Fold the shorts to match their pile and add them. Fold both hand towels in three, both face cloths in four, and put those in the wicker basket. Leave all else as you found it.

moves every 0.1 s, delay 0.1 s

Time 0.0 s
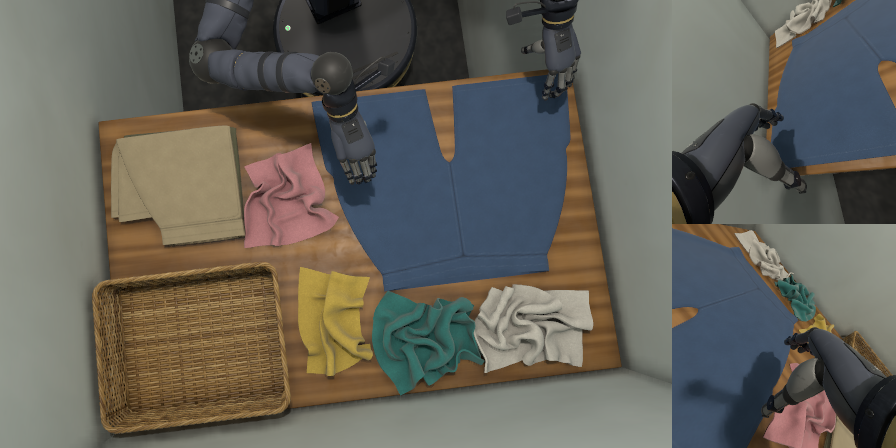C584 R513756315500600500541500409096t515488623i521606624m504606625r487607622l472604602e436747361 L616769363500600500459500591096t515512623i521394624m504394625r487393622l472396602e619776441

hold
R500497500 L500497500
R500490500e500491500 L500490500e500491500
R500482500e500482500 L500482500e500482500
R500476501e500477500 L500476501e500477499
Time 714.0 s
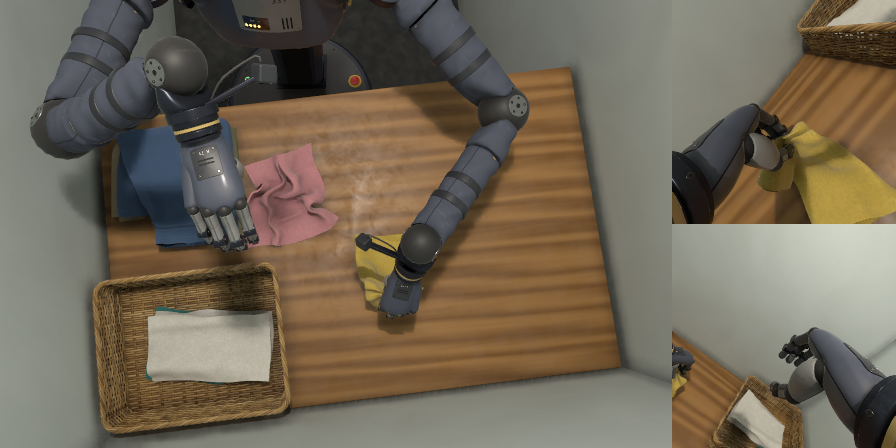C584 R469672268514587452524450417040t515519624i521574626m504574626r488575622l473576609e392691307 L529770238500600500524500597007t518460622i520437626m504439625r488443622l473442609e582729327

hold
hold
hold
hold
hold
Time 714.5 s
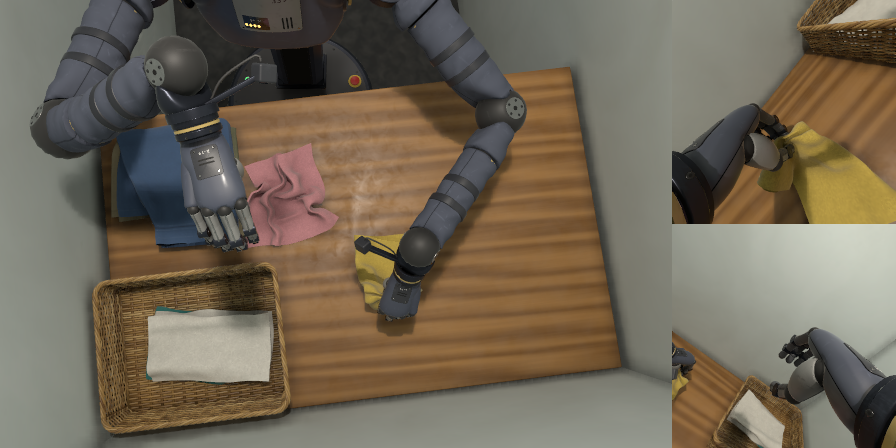C584 R469672268514587452524450417040t515519624i521574626m504574626r488575622l473576609e392691307 L529771237500600500524500597007t518460622i520437626m504439625r488443622l473442609e581730327

hold
L500503500e500498499
L500506500e500498499
L500510500
L500513500
L499515501
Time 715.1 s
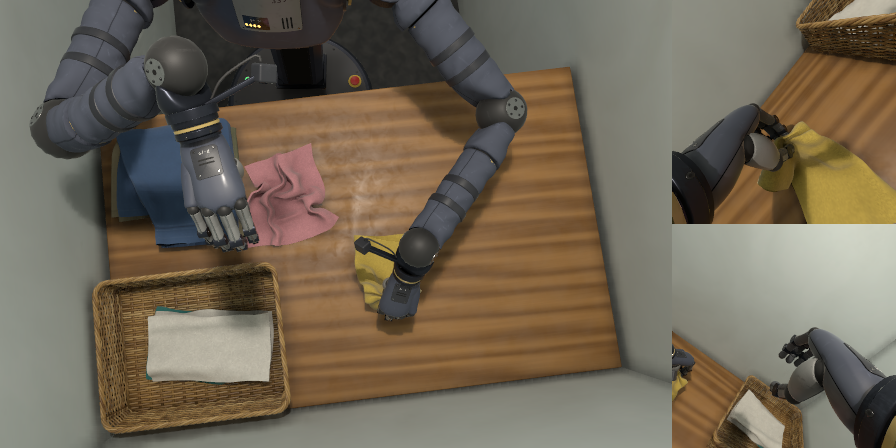C584 R469672268514587452524450417040t515519624i521574626m504574626r488575622l473576609e392691307 L529773237500600500524500597007t518460622i520437626m504439625r488443622l473442609e581730327

L500514501
L500514502
L500514502499500500500
L500512502
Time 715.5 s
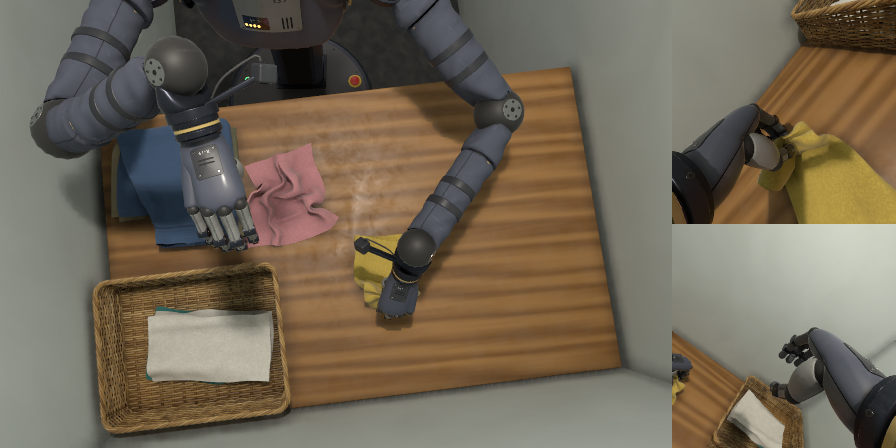C584 R469672268514587452524450417040t515519624i521574626m504574626r488575622l473576609e392691307 L529780237500600500524500597007t518460622i520437626m504439625r488443622l473442609e581732327

L501508502499500500500
L501503501
L500501500
hold
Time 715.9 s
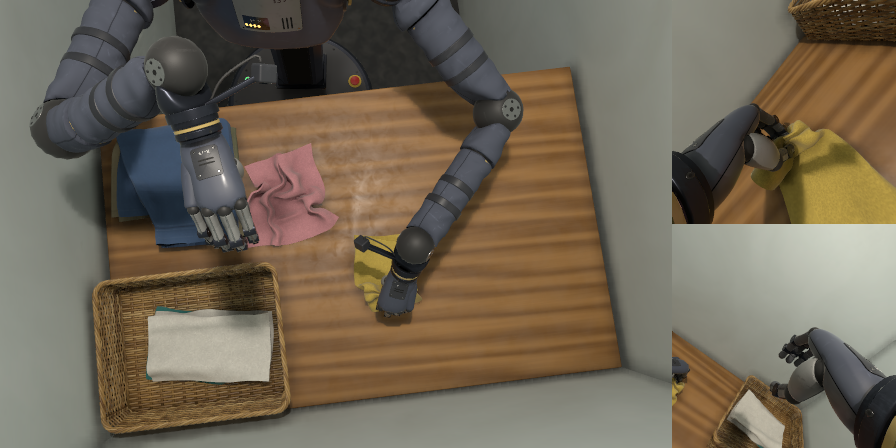C584 R469672268514587452524450417040t515519624i521574626m504574626r488575622l473576609e392691307 L530783237500600498524502597007t518460622i520437626m504439625r488443622l473442609e581734329

hold
hold
L498505495501500500500
L497508491502500500500
L498506493
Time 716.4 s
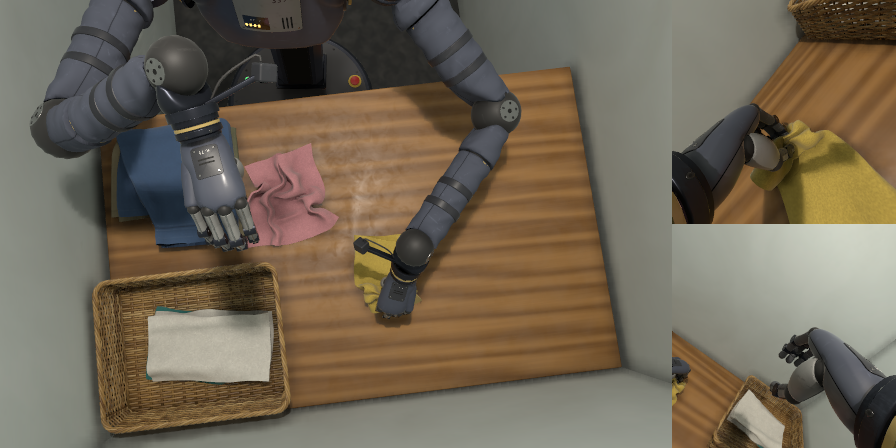C584 R469672268514587452524450417040t515519624i521574626m504574626r488575622l473576609e392691307 L529785236500600499524501597007t518460622i520437626m504439625r488443622l473442609e580734328

L500502497
hold
hold
L500501499t498491497i500509497l500499500
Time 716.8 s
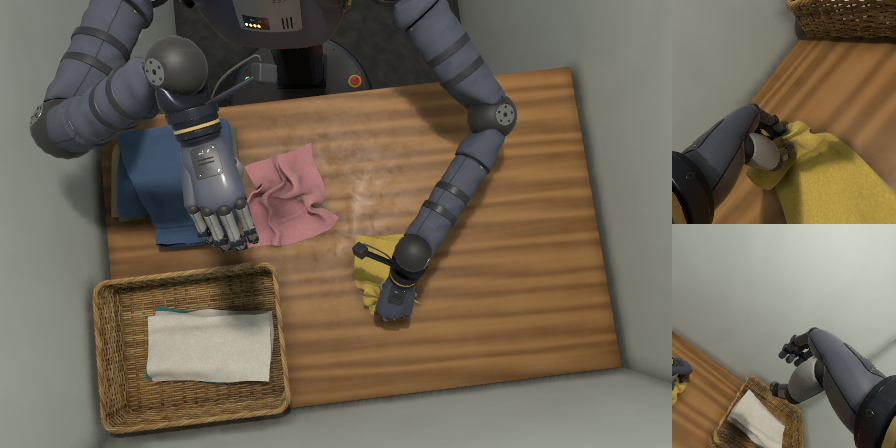C584 R469672268514587452524450417040t515519624i521574626m504574626r488575622l473576609e392691307 L529785235500600500524500597007t518460622i520437626m504439625r488443622l473442609e578735326

L499501498t497499500i500505499m500499500r500496500l499496500
L499501497501500499500t497509501i501499499m500495500r500491500l500493500
L499500497t497511502i501498500l500493500
L499500497t497515501i501493499m500492500r500491500l501491500
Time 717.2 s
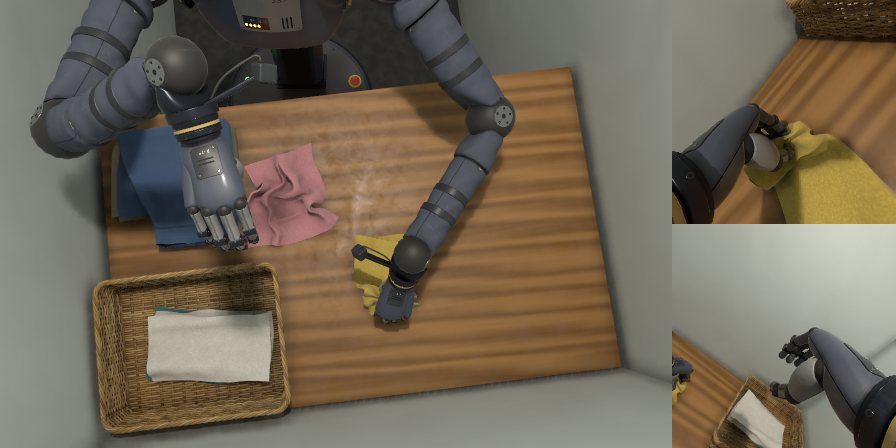C584 R469672268514587452524450417040t515519624i521574626m504574626r488575622l473576609e392691307 L528786234500600501524499597013t517465623i521437625m504437625r488438622l472437609e577735325

L500500497t498511501i500495500m500497501r500496500l500495500
L500500497t498513500i500493500m500494501r500493500l500492500
L499500498501500500500i500497500m500497500r500496500l500496500
L499500498t499511499i500495500m500494499r500494500l500493500
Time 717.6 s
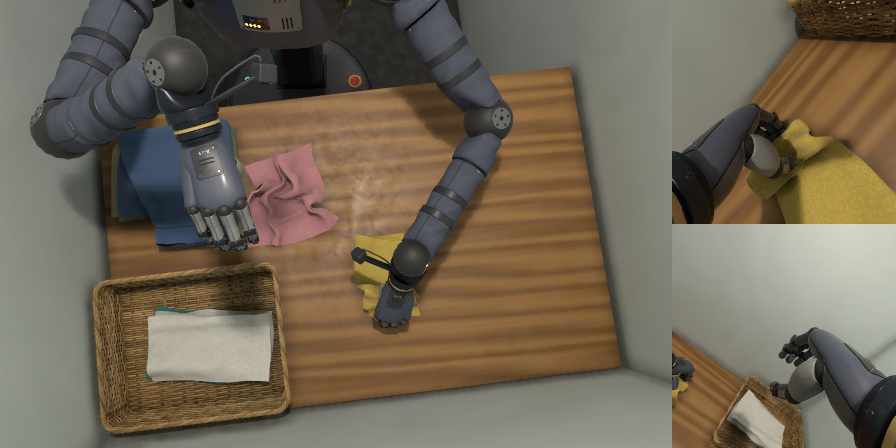C584 R469672268514587452524450417040t515519624i521574626m504574626r488575622l473576609e392691307 L528786233501600501524499597035t515479624i521430625m504430626r488430622l473428610e576735324

L499500497t500505500m500496500
L499500497t501502500i500494500m500494500r500494500l500494500
L499500498501500500500t501500500i500494500m500494500r500494500l500494500
L500500498t501501500i500495500m500495500r500494499l500495500
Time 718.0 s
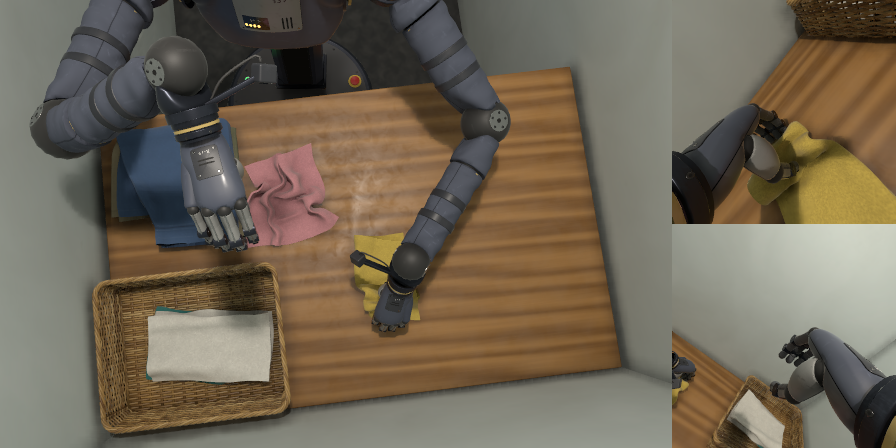C584 R469672268514587452524450417040t515519624i521574626m504574626r488575622l473576609e392691307 L528786232501600502524498597047t514486624i521424625m504424625r488424622l473422610e575735323

L500500497i500496500m500496500l500496500
L499500497t500503500i500496500m500496500r500496500l500496500
L499500498t500503500r500497500
L499500498501500499500t500505500i500495500m500495500r500495500l500497500
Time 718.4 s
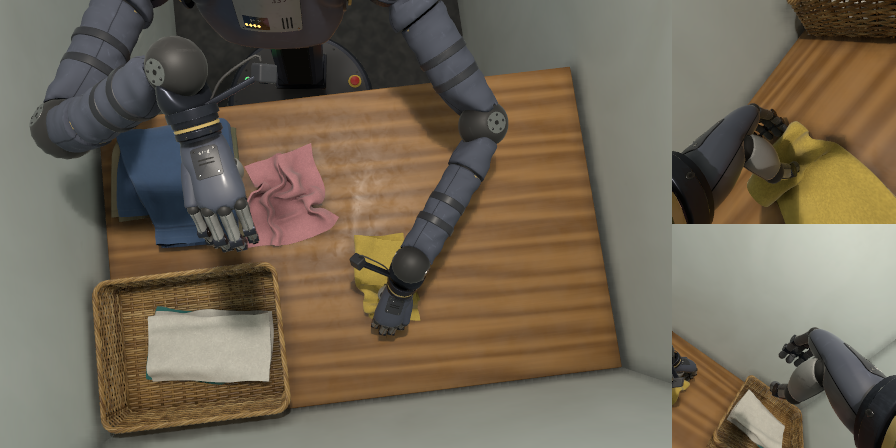C584 R469672268514587452524450417040t515519624i521574626m504574626r488575622l473576609e392691307 L528786231501600503524497597054t515488624i521419625m504419625r488418622l473416610e574734322

L499500497t500503500m500497500l500497500
L499501497t500505500i500494500m500495500r500495500l500495499
L499501498t500503500i500497500m500497500r500497500l500497499
L499500498t500504500i500497500m500496500r500496500l500497499
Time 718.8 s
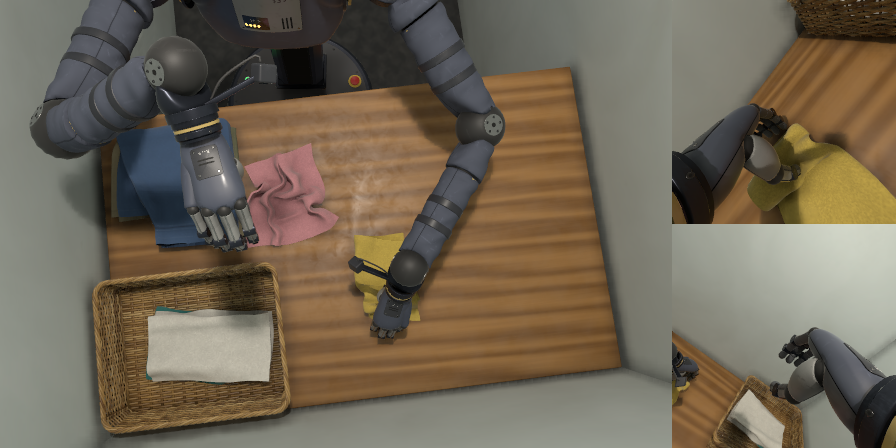C584 R469672268514587452524450417040t515519624i521574626m504574626r488575622l473576609e392691307 L527786229501600504524496597064t515492624i521413625m504414625r488413621l472411609e572734321

L500500497501500500500
L500500497l500499500
L499500498
hold
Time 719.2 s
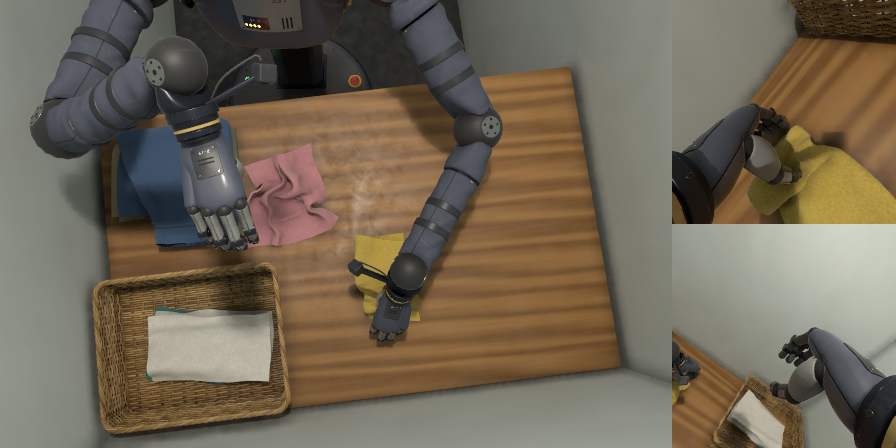C584 R469672268514587452524450417040t515519624i521574626m504574626r488575622l473576609e392691307 L527786228501600505524495597069t515495624i521411625m504411625r488410621l472409608e571734320

hold
Ll500499500
L500500500
L500499500
L500495500
L500490500
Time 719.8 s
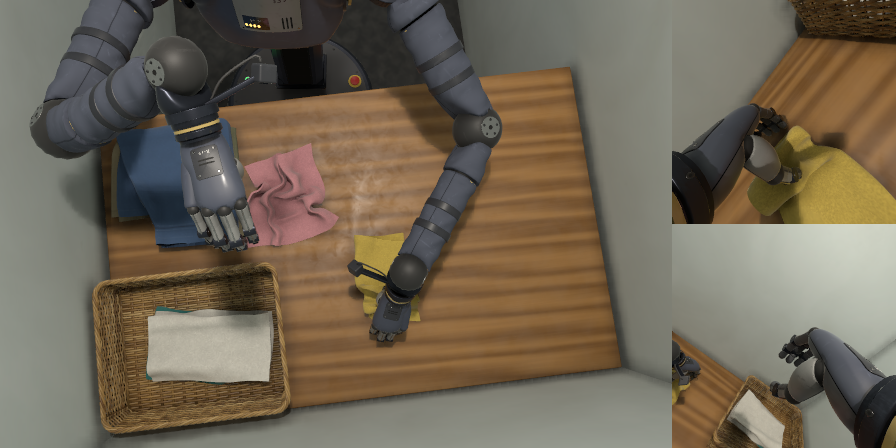C584 R469672268514587452524450417040t515519624i521574626m504574626r488575622l473576609e392691307 L527786228501600505524495597070t515495624i521411625m504411625r488410621l472409609e571734320

L500484500
L501480501501500500500
L504481504505496499500
L508486508509493498500
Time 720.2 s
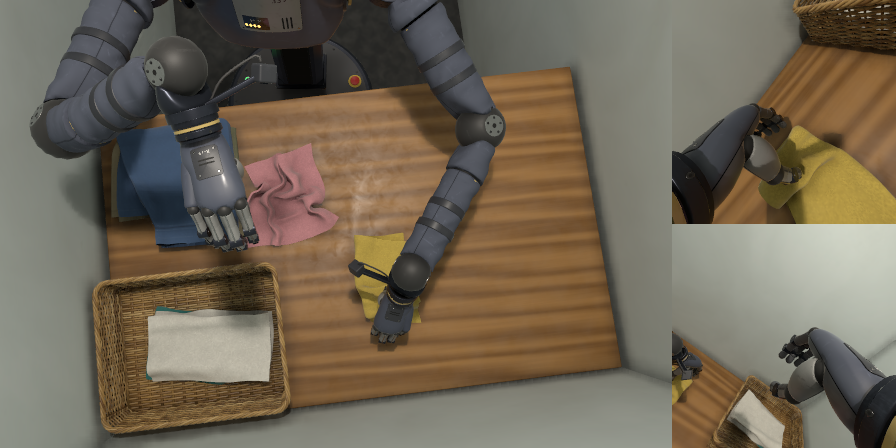C584 R469672268514587452524450417040t515519624i521574626m504574626r488575622l473576609e392691307 L528779228502600506523494597070t515495624i521411625m504411625r488410621l472409609e571732320

L512491511510492498500
L514494513509493499500
L513496512506495499500
L509497509504497499500
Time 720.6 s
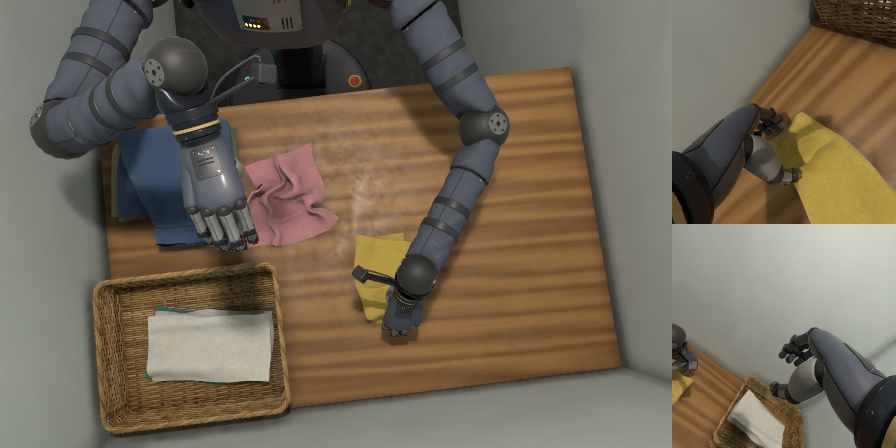C584 R469672268514587452524450417040t515519624i521574626m504574626r488575622l473576609e392691307 L533776234502598519512480597070t515495624i521411625m504411625r488410621l472409609e572728319

L505499505e504495501
hold
hold
hold
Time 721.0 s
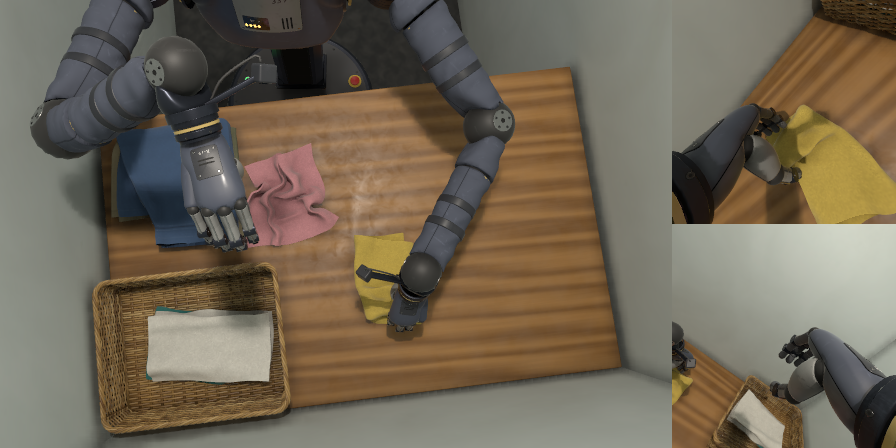C584 R469672268514587452524450417040t515519624i521574626m504574626r488575622l473576609e392691307 L535775236503598522510478597070t515495624i521411625m504411625r488410621l472409609e574727320

L502502499500499500500
L504504497499498500500
L507507496498496500500
L509508495497495501500
L508511496497495501500
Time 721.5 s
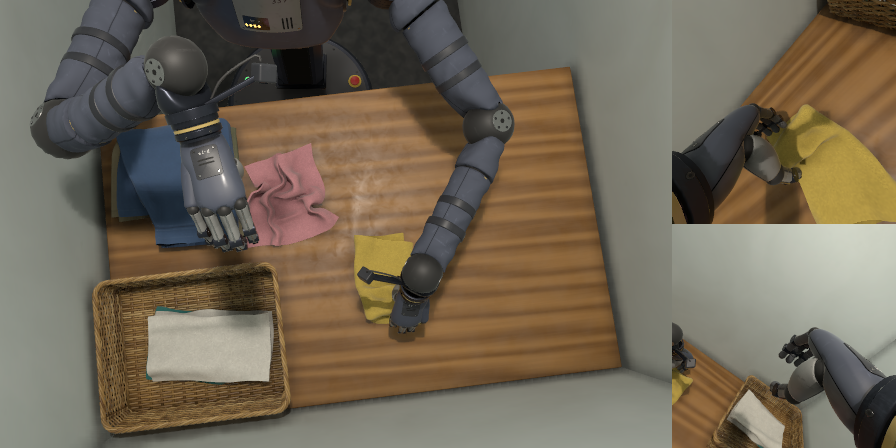C584 R469672268514587452524450417040t515519624i521574626m504574626r488575622l473576609e392691307 L536777235502598521507479598070t515495624i521411625m504411625r488410621l472409609e574727320

L506512497497495500500
L504513498499496499500
L501514499502498500500
L500512499
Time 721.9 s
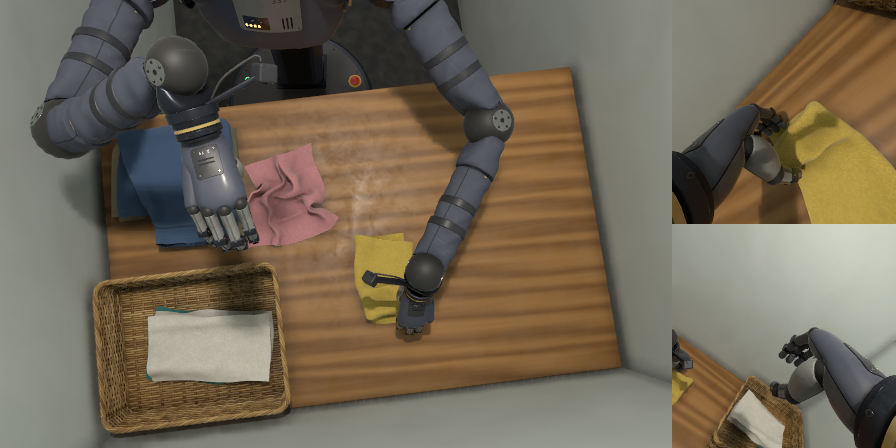C584 R469672268514587452524450417040t515519624i521574626m504574626r488575622l473576609e392691307 L539782233500598518500482598070t515495624i521411625m504411625r488410621l472409609e574730321

L500508499502500500500
L500504500
hold
hold
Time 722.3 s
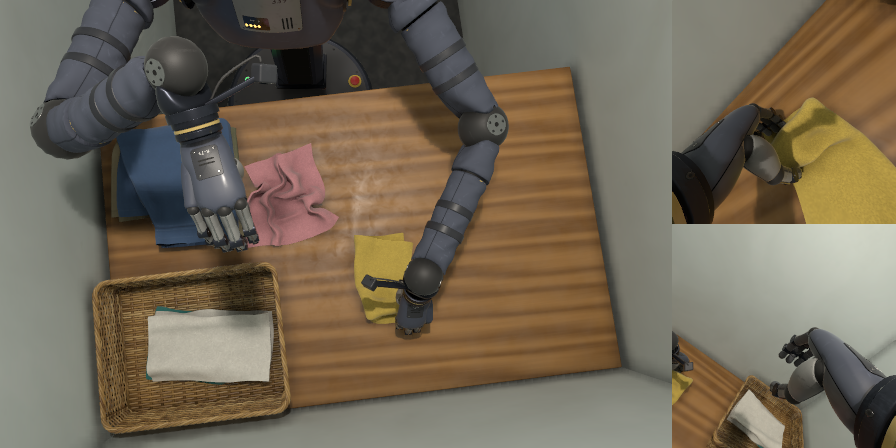C584 R469672268514587452524450417040t515519624i521574626m504574626r488575622l473576609e392691307 L539786233500598521500479598070t515495624i521411625m504411625r488410621l472409609e573731320

hold
L500501500
L500502500
hold
hold
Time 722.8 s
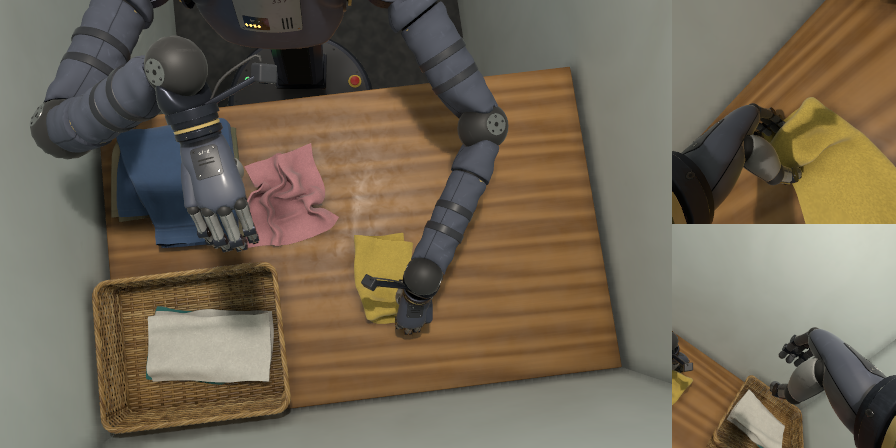C584 R469672268514587452524450417040t515519624i521574626m504574626r488575622l473576609e392691307 L539786233500598520500480598070t515495624i521411625m504411625r488410621l472409609e573731320

L500503501i499499500
L500504500
hold
hold
L500503501m501499501
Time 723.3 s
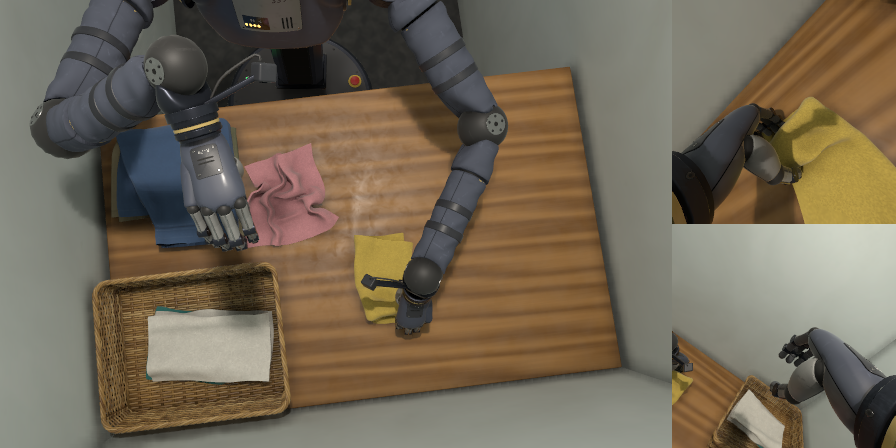C584 R469672268514587452524450417040t515519624i521574626m504574626r488575622l473576609e392691307 L539786233500598520500480598069t515495624i521411625m504411625r488410621l472409609e572731320

hold
L500503500i500498500
L500503498
L500503495
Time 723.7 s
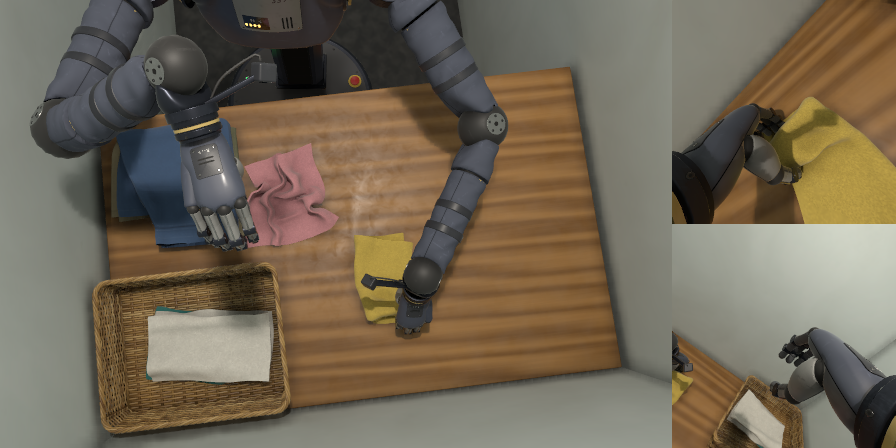C584 R469672268514587452524450417040t515519624i521574626m504574626r488575622l473576609e392691307 L539786233500598520499480598069t515495624i521411625m504411625r488410621l472409609e573732320

L500503491
L501503487m500497500
L501503486i501498500m500496500
L501503486
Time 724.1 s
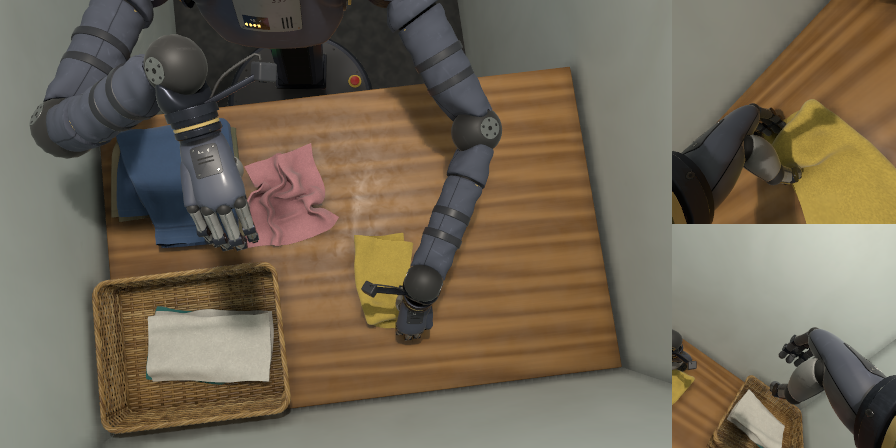C584 R469672268514587452524450417040t515519624i521574626m504574626r488575622l473576609e392691307 L539786228500598520499480598069t515495624i521411625m505413625r488410621l472409609e569731318

L501503486
L500503486m500496501
L501503486m499496501
L501503487
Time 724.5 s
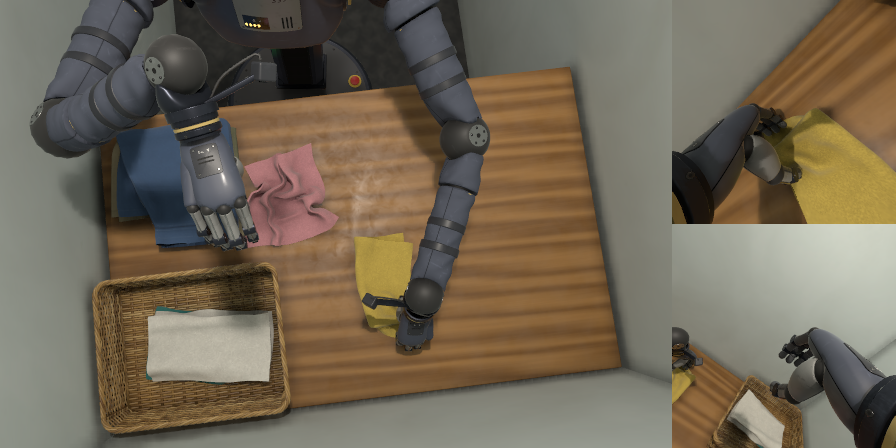C584 R469672268514587452524450417040t515519624i521574626m504574626r488575622l473576609e392691307 L539786223500598520500480598069t515496624i521411625m505411625r488410621l472409609e563730314

L501503489
L500503492
Li500498500m500496500
hold
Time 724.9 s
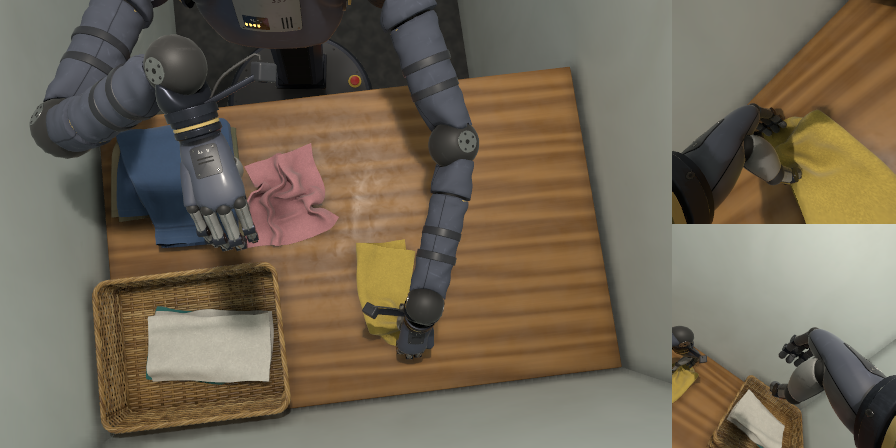C584 R469672268514587452524450417040t515519624i521574626m504574626r488575622l473576609e392691307 L539786219500598520500480598070t515496624i521411625m504411625r488410621l472409609e558729311

hold
Li499498500
L501503500500500500500
L501504500498500500500
L501504500496500500500m500497501
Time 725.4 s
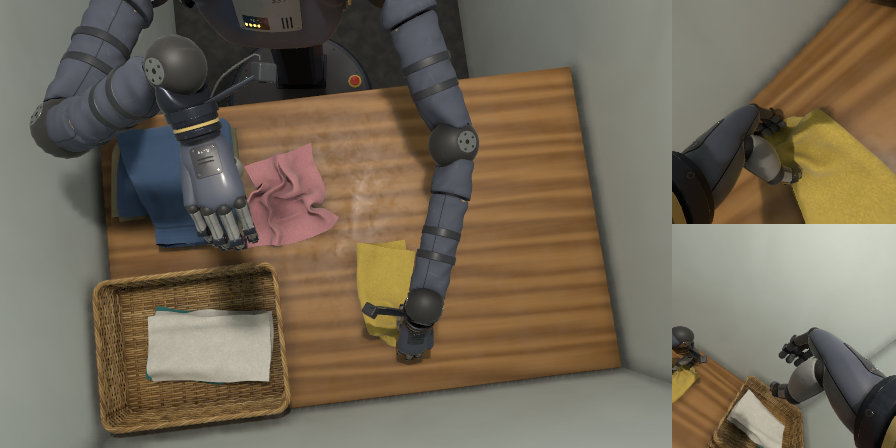C584 R469672268514587452524450417040t515519624i521574626m504574626r488575622l473576609e392691307 L539786219500598519500481598071t515496624i521410625m504410625r488410621l472409609e558729311

L501504502494500500500
L501505502493500500500
L501505502492500500500m500499500
L500505502493500500500i501500500e514503509
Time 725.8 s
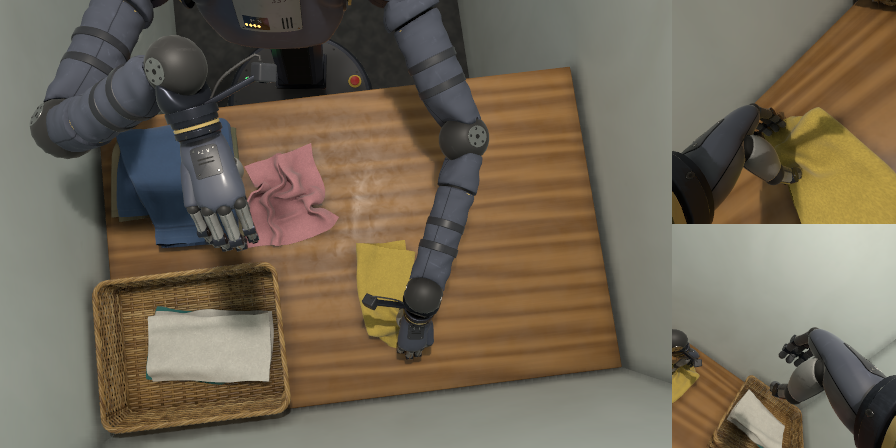C584 R469672268514587452524450417040t515519624i521574626m504574626r488575622l473576609e392691307 L539787219500600509500491600072t515496624i520409625m504409626r488410621l472409609e563732314

L500505502495500500500i501501500
L500504501497500500500m501500500
L500503501
Li500501500m500501500
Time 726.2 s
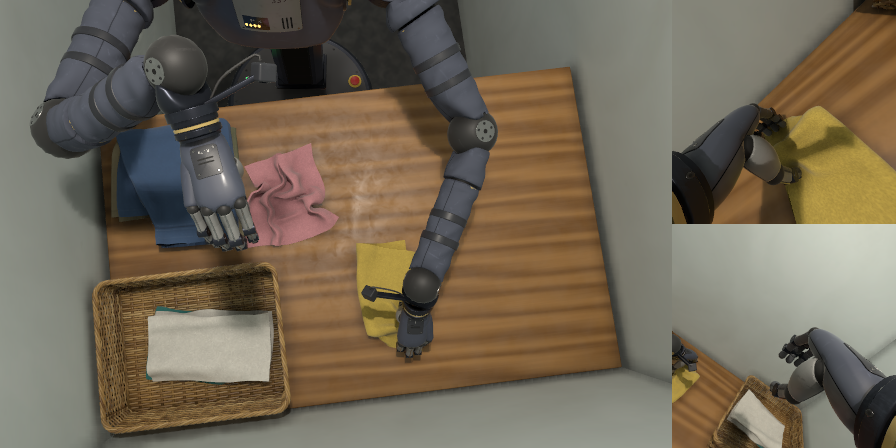C584 R469672268514587452524450417040t515519624i521574626m504574626r488575622l473576609e392691307 L539788219500600502500498600071t514495624i521410625m504409625r488410621l472409609e568733317

Lt501501501
Lm500502500
L500503501t501504501i500498500m500499500r500498500l500497499
L500503502
L501503503t502507500i500496500m500495500r500496500l500495498
L501503503t502507499
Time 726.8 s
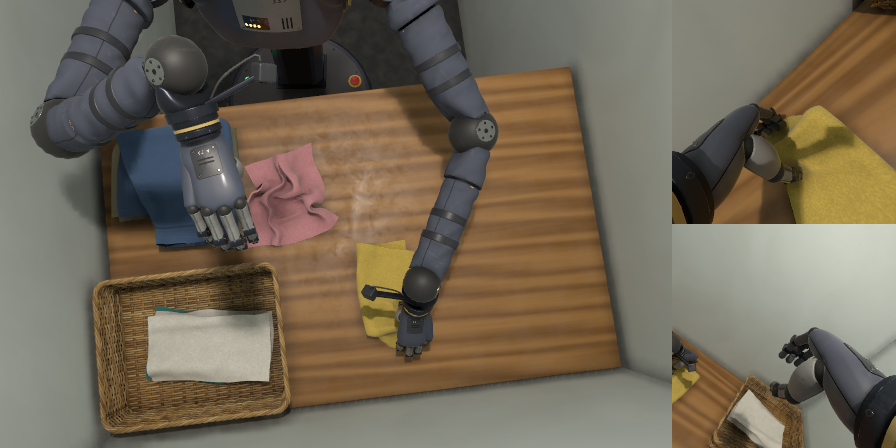C584 R469672268514587452524450417040t515519624i521574626m504574626r488575622l473576609e392691307 L539788219500600502500498600074t515497625i521409625m504408625r487408621l472407608e568733318

L500503503t501509499i499494500m500493500r500495500l500496498
L500503504t501508499i499495500
L500503504t500508499i499493500m499492500r500495500l500496498
L501503503t500506499i500495500
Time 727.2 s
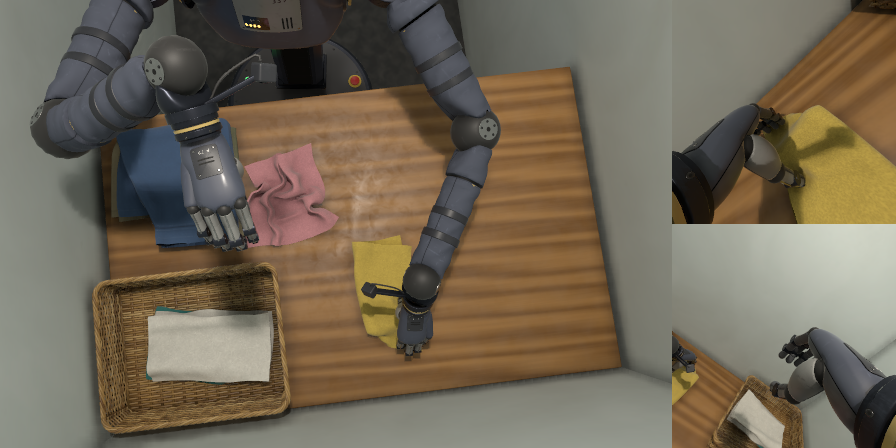C584 R469672268514587452524450417040t515519624i521574626m504574626r488575622l473576609e392691307 L539788221500600502500498600090t516506624i521402625m504402625r487403621l473405607e569733318

L501502503500500500500t500506499i500493499m499492500r500495500l499494497
L501502503
L500502503t500505498i500495498m500493499r500495500l499495497
L500502503500500500500r500497500
